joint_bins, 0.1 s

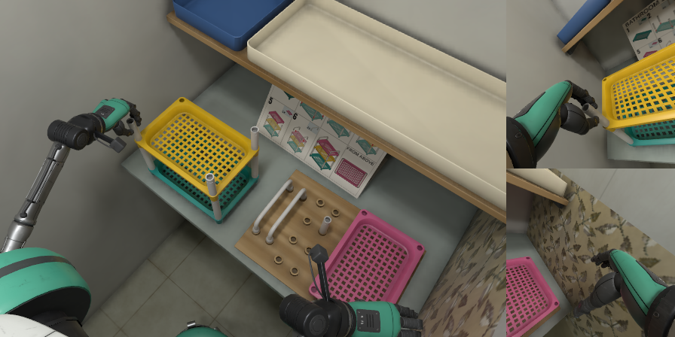R joints 12 13 -37 124 -42 -111 70, 421 -167 323, 30 -19 -94, 56 -76 33, 96, tips 15 -12 123, 21 106 124, 4 106 125, -13 107 122, -28 104 102. L joints -20 34 40 107 40 -53 1, 392 579 271, 27 10 -96, -89 -35 -29, 14, tips 15 -30 124, 23 -58 125, 6 -60 124, -10 -43 56, -22 -42 51. Torso joints 415. Camera 170 -72 1094, 36 34 -87, 68 -73 0

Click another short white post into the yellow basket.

128 128 128 128 128 128 128 255 128 128 128 128 128 128 128 128 128 128 128 128 128 128 128 128 127 127 126 128 130 127 0 128 126 127 128 130 128 128 130 128 128 128 128 128 128 128 128
